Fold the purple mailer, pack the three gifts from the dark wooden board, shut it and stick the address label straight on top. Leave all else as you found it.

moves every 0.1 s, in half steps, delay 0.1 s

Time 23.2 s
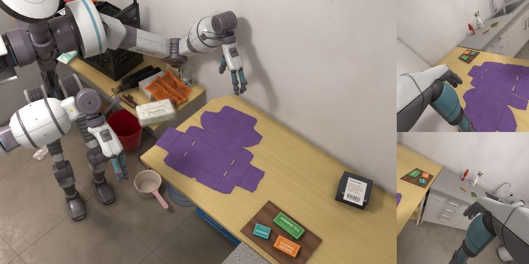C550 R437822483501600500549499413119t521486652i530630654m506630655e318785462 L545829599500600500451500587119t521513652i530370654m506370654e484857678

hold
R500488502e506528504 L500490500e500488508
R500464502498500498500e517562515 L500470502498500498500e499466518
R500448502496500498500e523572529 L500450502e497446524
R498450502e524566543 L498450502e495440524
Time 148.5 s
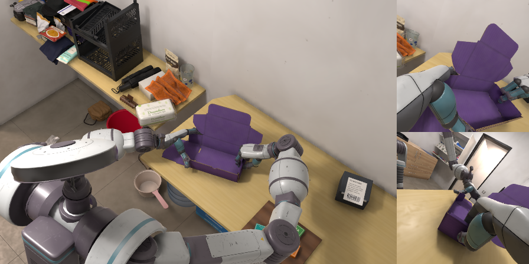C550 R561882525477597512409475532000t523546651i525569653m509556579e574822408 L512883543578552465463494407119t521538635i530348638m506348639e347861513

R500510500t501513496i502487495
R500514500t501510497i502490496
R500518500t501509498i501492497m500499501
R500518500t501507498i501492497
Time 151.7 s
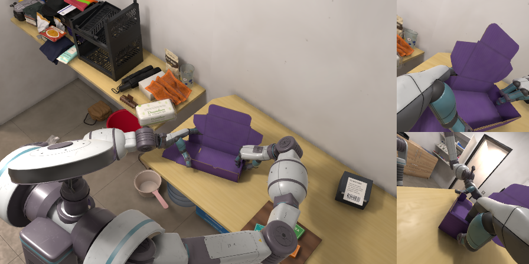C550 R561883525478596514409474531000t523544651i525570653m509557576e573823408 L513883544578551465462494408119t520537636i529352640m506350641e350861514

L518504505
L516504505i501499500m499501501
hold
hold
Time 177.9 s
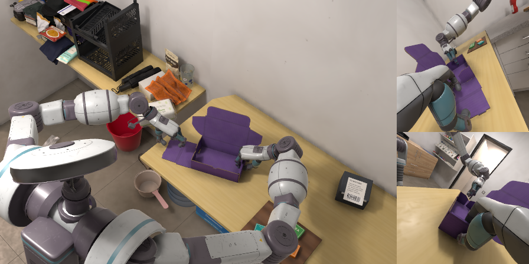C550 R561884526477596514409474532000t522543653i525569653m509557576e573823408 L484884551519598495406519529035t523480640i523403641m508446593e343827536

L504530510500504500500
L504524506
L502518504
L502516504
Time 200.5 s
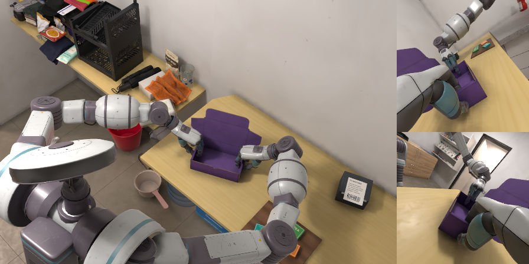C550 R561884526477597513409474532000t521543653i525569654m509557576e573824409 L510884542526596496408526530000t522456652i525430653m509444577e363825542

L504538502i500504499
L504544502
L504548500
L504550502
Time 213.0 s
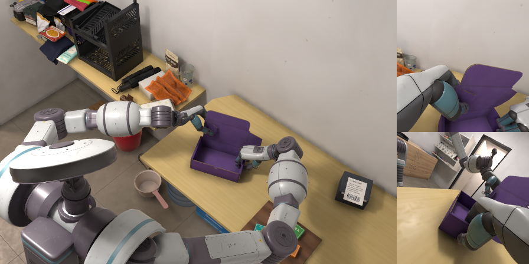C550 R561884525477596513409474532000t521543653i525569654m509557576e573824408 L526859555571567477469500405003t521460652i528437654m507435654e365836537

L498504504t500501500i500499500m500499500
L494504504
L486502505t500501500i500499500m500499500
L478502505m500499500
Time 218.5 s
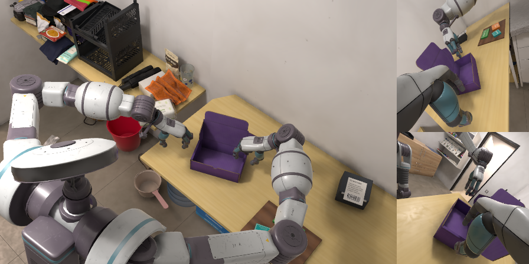C550 R561867523485598511406482530031t521522653i522593655m509554593e578814404 L486864537500599510400500497060t522483653i530402654m506402654e348801546

hold
L500502498
hold
Ri500501500
Rt500494502i501508502m499501510
Rt500482502i501521501m498510533
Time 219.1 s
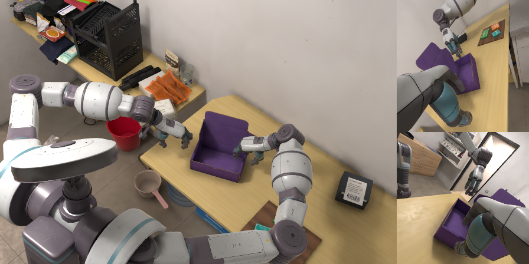C550 R561867523485598511406482530031t521522653i522594655m509554593e578814404 L486863537500599510400500497060t522483653i530402654m506402654e348801546

Rt501471500i504526500m497542555
Rt501471497i503523498m497572550
Rt501480497i507518498m499557530
Rt500490498m501536506
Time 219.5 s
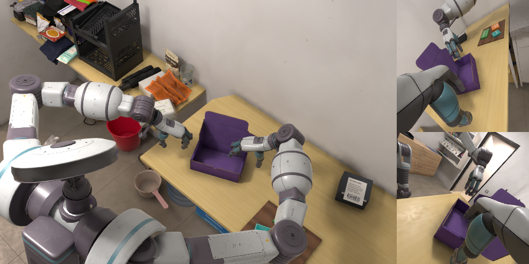C550 R561867523485598511406482530101t521493653i525622655m505605653e578814404 L486863537500599510400500497060t522483653i530402654m506402654e348801546

Rm501515499
Rm500510499
hold
R502500498500504500500t500502501i500493501m500495500
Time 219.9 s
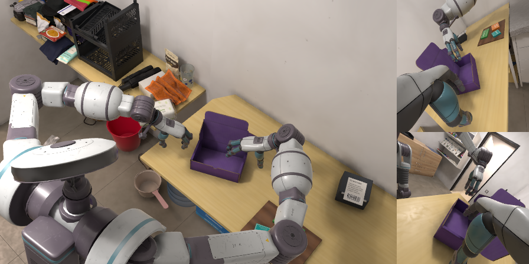C550 R561867523485598511406482530119t521486652i530629653m506629654e578814404 L486864537500599510400500497060t522483653i530402654m506402654e348801546

R508498496500510498500t500506501i500490501m500490500
R516494491498520498500t500509501i500487501m500488500
R525490487498530498500t500511501i500489500m500489500
R529488485498536498500t500511501i500489500m500489500e515484445
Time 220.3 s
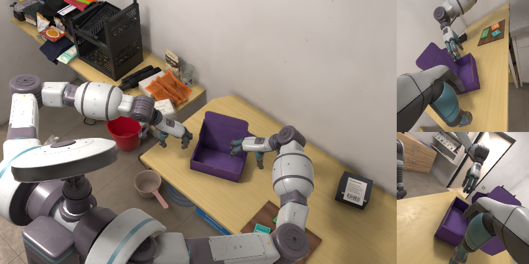C550 R564866522487599512410484540106t521492653i530617655m506619654e579814401 L486864537500599510400500497060t522483653i530402654m506402654e348801546

R531490482496538498500i500490500m500489500e517482443
R531488482496538498500i500495500m500495500e515482445
R529494483496538498500t500501498i500496500m500495500e511486443
R531488482498538498500t500504499e511480443
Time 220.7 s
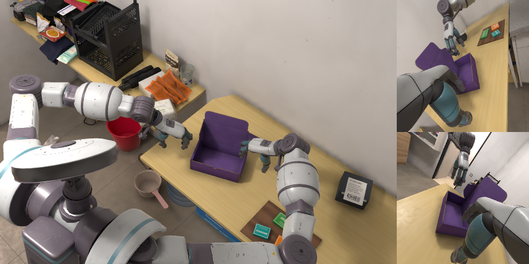C550 R570865518492599511424487563085t521502654i530607655m506608654e582811390 L486864537500599510400500497060t522483653i530402654m506402654e348802546

R531492476498540498500t500508499
R529498469498540498500t500501500i500498500
R528496467498538496500t500499500i500499500
R528498463498538496500t500501500i500501500
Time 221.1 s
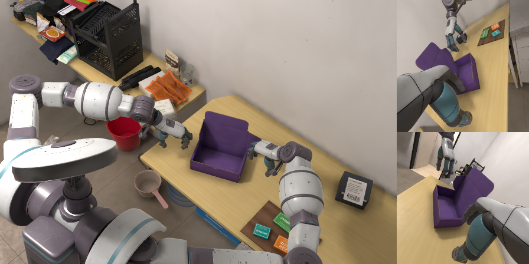C550 R577863513497599511445489583078t521507653i530605654m506606654e584807378 L486864537500599510400500497060t522483653i530402654m506402654e348802546

R526502459496538498500i500499500
R526504453496538498500t500507500i500497500m500498500
R526506449496538496500t500501500i500501500m500499500
R527506447498538496500t500501500i500501500
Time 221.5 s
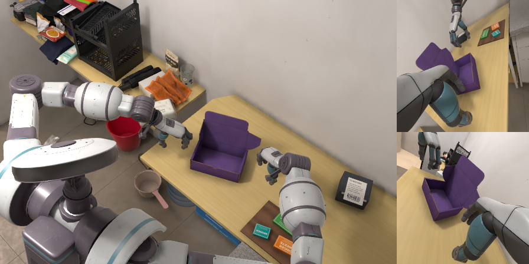C550 R583863504501600508470493595074t522510653i530603654m506605654e585802365 L486864537500599510400500497060t522483653i530402654m506402654e348802546

R525508445498538498500
R525510443496538498500
R525510443496538498500e494478448
R525508445496538496500
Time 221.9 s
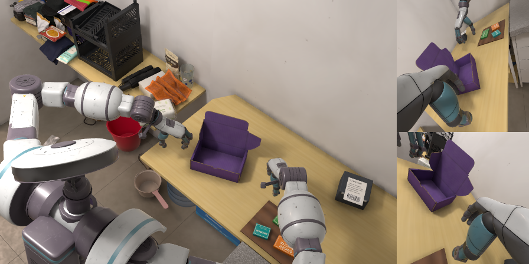C550 R589865492505600505497495600074t521510653i530605654m506605654e584799352 L486864537500599510400500497060t522483653i530402654m506402654e348802546

R525508445496538496500
R525510445496538498500
R527508445496540498500
R527508443496540496500
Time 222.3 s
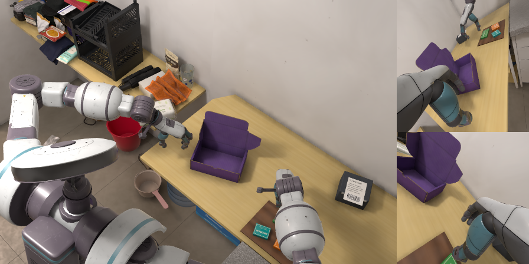C550 R594867480507600501525497597074t521510653i530605654m506605654e583795342 L486864537500599510400500497060t522483653i530402654m506402654e348802546

R525510445496538496500
R525510445494538498500
R525508445494538498500
R526508449496536496500
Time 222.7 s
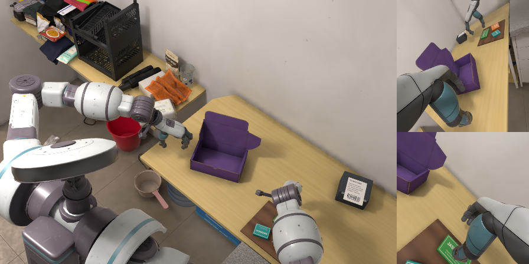C550 R600869468508600495552500586074t521510653i530605654m506605654e581794335 L486864537500599510400500497060t522483653i530402654m506402654e348802546

R520508459496528496500
R513504473498518498500
R505502488498510500500
hold
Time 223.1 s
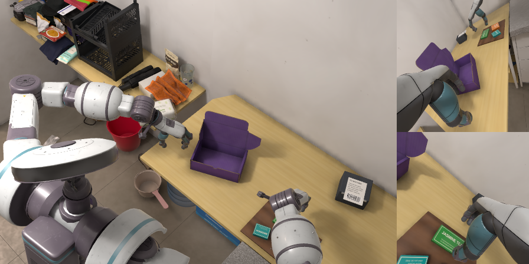C550 R604870460509599492566500575074t521510653i530605654m506605654e579792331 L486864537500599510400500497060t522483653i530402654m506402654e348802546

hold
hold
R500526496t500503500i500497500m500497500
R498550492500500498500t500501500i500499500m500499500
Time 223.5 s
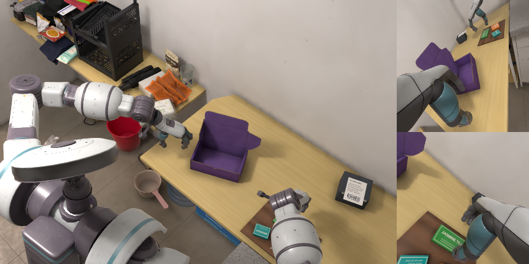C550 R604870460509599492567501574074t521510653i530605654m506605654e579793331 L486864537500599510400500497060t522483653i530402654m506402654e348802546

R498560490t500505500i500496500m500498500
R500548494t500502500i500498500m500498500
R500538496t500502500m500499500
R500530498t500506500i500496500m500497500e502502506
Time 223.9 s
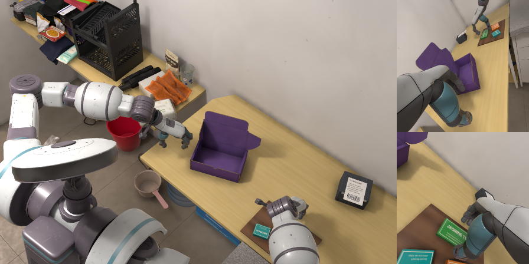C550 R604881459509599491567500574068t522514653i530602654m506602655e579795332 L486864537500599510400500497060t522483653i530402654m506402654e348802546

R500526500t500501500i500499500m500499500
R500522502
Ri500502500
hold
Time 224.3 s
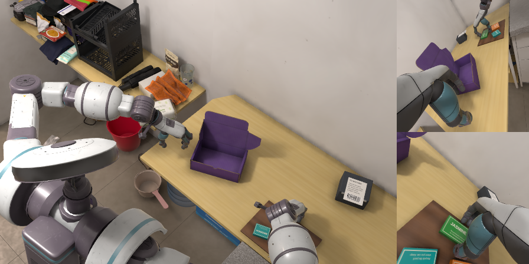C550 R604886459510599492567500574064t522516653i529599654m506601655e580796333 L486863537500599510400500497060t522483653i530402654m506402654e348802546

hold
hold
R502504500t500502500i501499501m500498500
R502500500t500505500i501495500m500495500
hold
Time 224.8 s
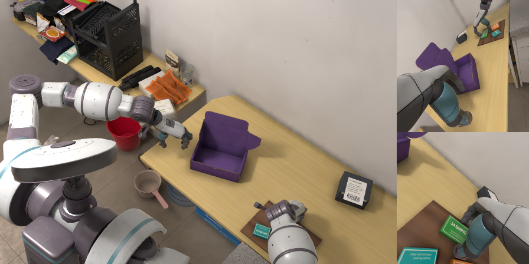C550 R604886459510599492567499574064t522515653i530599655m506600655e580796333 L486864537500599510400500497060t522483653i530402654m506402654e348802546

Rt500505500i500495500m500495500
Rt500504500i500495500m500495500
Rt500504500i500495500m500495500
Rt500504500i500495500m500499500
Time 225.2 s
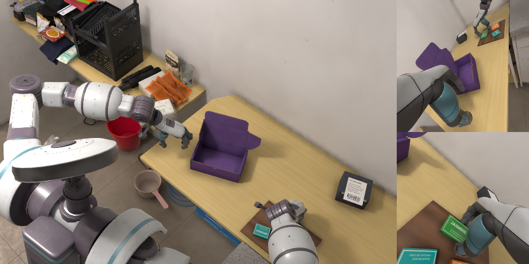C550 R604886459510599492567500574054t522521653i530595655m506594655e580796333 L486864537500599510400500497060t522483653i530402654m506402654e348802546

Rt500499500i500495500
Rt500501500i500499500m500499500
Rt500505499i500497499m500497499
Rt500510499i500495499m500496499
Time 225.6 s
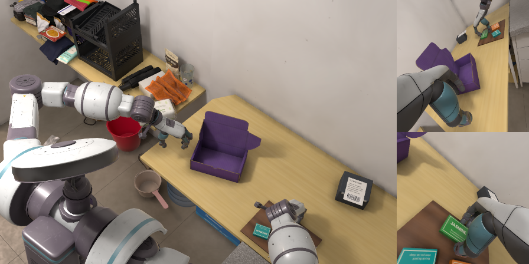C550 R604886459510599492567500574053t522520654i530593655m506593655e580796333 L486864537500599510400500497060t522483653i530402654m506402654e348802546

Rt500511498
R500498500i500494499m500496499
R500486500m500495499
R500466502
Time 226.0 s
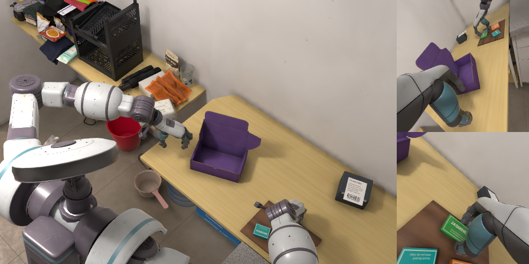C550 R604886458509599492567500574050t522522653i530593654m506593654e580796333 L486864537500599510400500497060t522483653i530402654m506402654e348802546

R496442506500498500500
R493430512500492500500 L500500500
R485440527500480500500
R480458543500468502500
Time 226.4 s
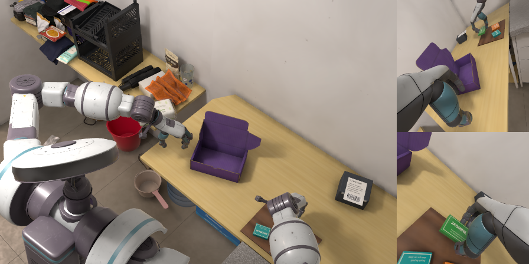C550 R603874460510599492564500577050t522522653i530593654m506593654e579793331 L486863537500599510400500497060t522483653i530402654m506402654e348802546

R476478551500464502500
R479486555500464500500
R477492553500464500500
R474492551500462500500
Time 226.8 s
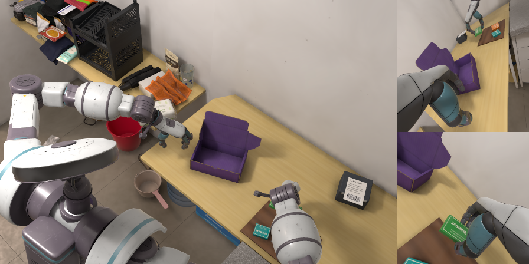C550 R598869471512599494542500591050t522522653i530593654m506593654e581794336 L486864537500599510400500497060t522483653i530402654m506402654e348802546

R474490551502462502500e510502536
R476490551502464502500e510500538
R477492553500464500500
R476494551500464500500
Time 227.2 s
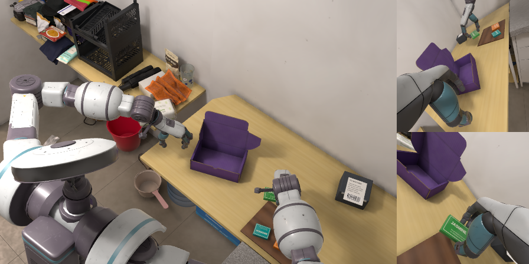C550 R593867482512599498516500599050t522522653i530593654m506593654e583795343 L486863537500599510400500497060t522483653i530402654m506402654e348802546

R476492551500464502500
R476490551500462502500
R475490553500462500500
R477492553500464500500
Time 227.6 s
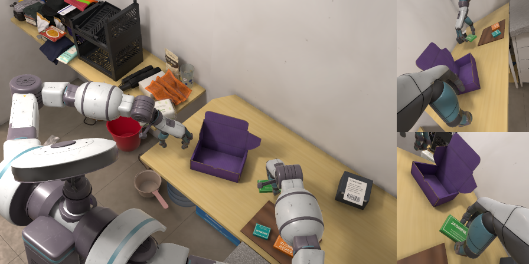C550 R587865493512599501489501599050t522522653i530593654m506593654e585797353 L486863537500599510400500497060t522483653i530402654m506402654e348802546

R476492551502464500500
R474492551500464502500
R472494549500464502500e503508562
R470494549500464500500
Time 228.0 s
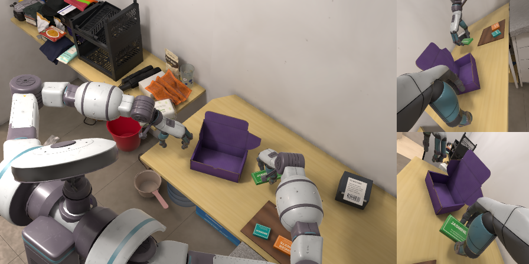C550 R582863504511599504463500593050t522522653i530593654m506593654e586800365 L486864537500599510400500497060t522483653i530402654m506402654e348802546

R464496548500462500500
R458494548500462500500
R452498546500464500500
R444500545500464500500
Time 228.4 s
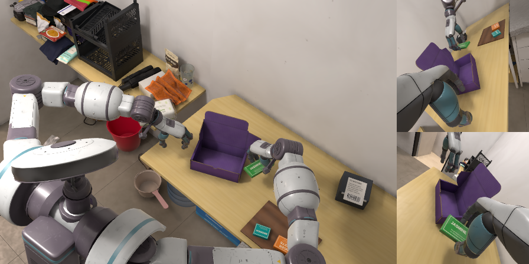C550 R574862514510599507439500579050t522522653i530593654m506593654e585802378 L486864537500599510400500497060t522483653i530402654m506402654e348802546

R436504541500464500500e491510565
R428504540500464500500e489508565
R424504538500464500500e485510567
R420508538500464500500e483514569
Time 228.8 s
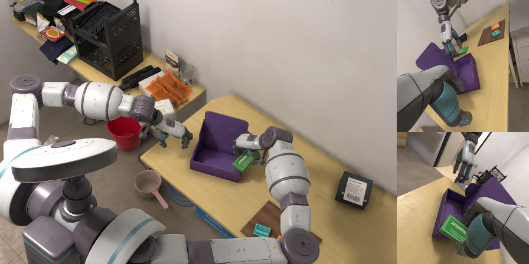C550 R560863523508599510420500560050t522522653i530593654m506592654e583805392 L486863537500599510400500497060t522483653i530402654m506402654e348802546

R420508538500464500500e481514571
R422508536498464500500e477514571
R437504529498470500500e479508559
R455502522500478502500e484506543
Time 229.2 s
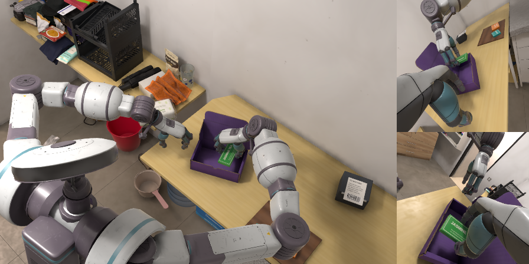C550 R543865531505599511407501538050t522522653i530593654m506593654e579808406 L486863537500599510400500497060t522483653i530402654m506402654e348802546

R476504509
Rt501509499
R502496500500500500500
hold
